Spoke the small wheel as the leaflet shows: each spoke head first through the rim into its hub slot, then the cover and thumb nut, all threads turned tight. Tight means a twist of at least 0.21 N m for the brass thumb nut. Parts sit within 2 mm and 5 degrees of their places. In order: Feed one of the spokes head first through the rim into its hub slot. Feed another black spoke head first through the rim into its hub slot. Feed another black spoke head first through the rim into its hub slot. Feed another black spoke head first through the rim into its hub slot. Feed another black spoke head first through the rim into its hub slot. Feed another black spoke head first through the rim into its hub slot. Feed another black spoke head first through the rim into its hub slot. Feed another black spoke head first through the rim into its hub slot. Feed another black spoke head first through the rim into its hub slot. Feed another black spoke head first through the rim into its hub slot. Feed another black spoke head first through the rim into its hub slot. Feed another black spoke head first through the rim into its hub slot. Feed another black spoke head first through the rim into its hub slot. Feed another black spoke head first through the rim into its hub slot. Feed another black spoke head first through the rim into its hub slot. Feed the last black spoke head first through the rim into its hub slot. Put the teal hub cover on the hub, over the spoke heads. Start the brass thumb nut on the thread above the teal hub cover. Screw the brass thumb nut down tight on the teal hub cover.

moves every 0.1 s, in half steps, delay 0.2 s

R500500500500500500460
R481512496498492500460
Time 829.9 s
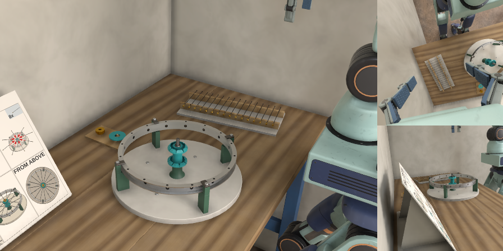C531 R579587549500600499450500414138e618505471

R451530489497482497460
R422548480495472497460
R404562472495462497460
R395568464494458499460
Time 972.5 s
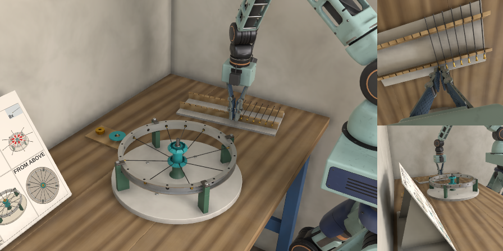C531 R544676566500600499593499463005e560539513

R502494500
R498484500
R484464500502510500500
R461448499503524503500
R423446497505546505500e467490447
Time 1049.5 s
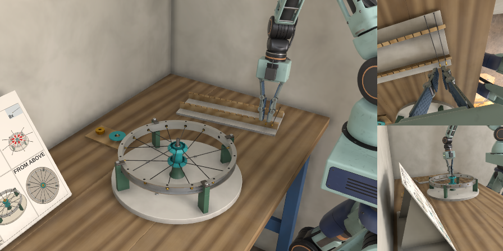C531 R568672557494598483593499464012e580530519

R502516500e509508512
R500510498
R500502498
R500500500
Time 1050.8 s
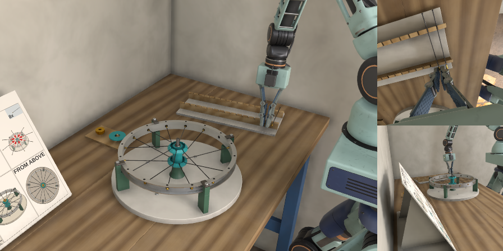C531 R569676557494598483593499464005e582533524

R500494500
R500484498
R503464486502492500500
R503446468503480497500
R504440435502456492500
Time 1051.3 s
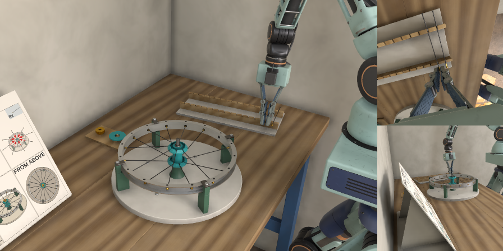C531 R569672555494598484594500466005e583530521

R508444403501432488500
R510446385499420487500
R511450379497418487500
R511456379491418484500
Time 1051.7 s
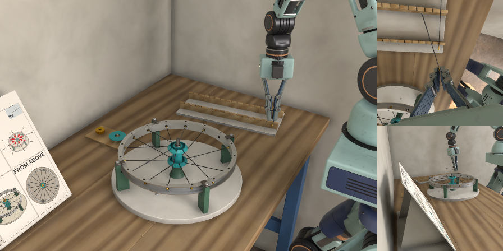C531 R570660536508599486599494511005e585517502

R512460377488416483500
R509464379481418483500
R509466381479420483500
R507474397479432483500
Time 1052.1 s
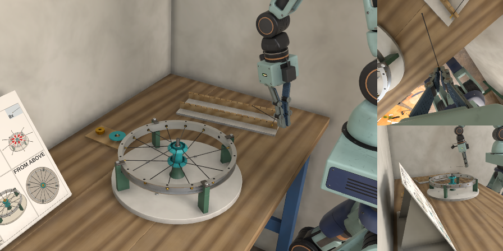C531 R573651513525596490577487562005e588511488

R503482415479446485500e502498500
R501488424478452487500e504502526
R495500431480456489500e484512535
R485516441481464492500e458520540
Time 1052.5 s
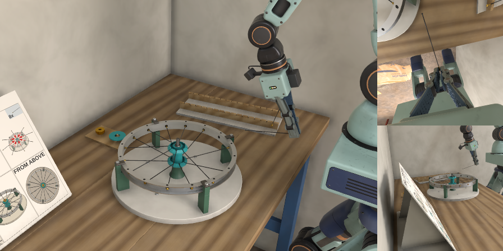C531 R574646492541591494536491593005e591508480

R480524463487476493500e453524536
R483524484493490496500
R491516496
hold
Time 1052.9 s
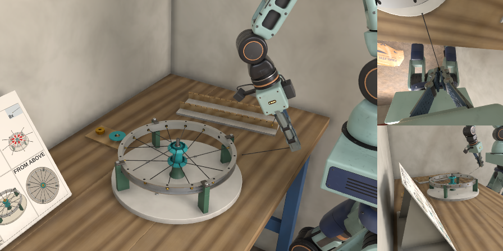C531 R571650482548587495512499599005e582513489

hold
hold
R492502500
R484504500
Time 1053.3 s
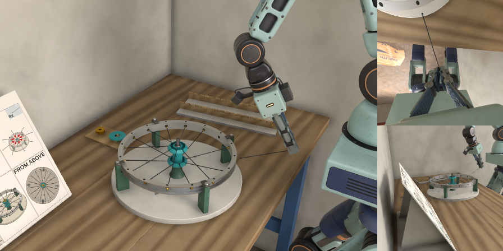C531 R571650482548588494513500599005e581513490

R481504502
R481506504
R483506504
R485504503
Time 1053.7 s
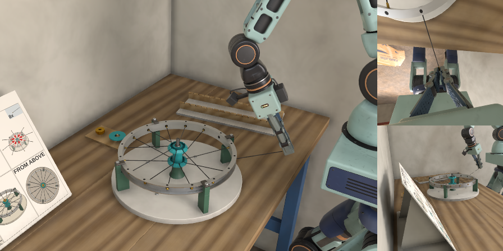C531 R567651482548588494513500599005e578515491

R492502500e497504512
hold
R500500500500500502500
hold
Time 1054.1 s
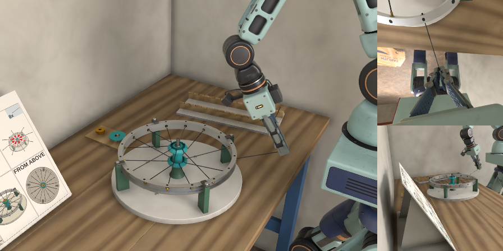C531 R565652482548588494513500599005e577516493

R500500500
R496500501500500498500
R477500503499500494500
R455502506498500489500
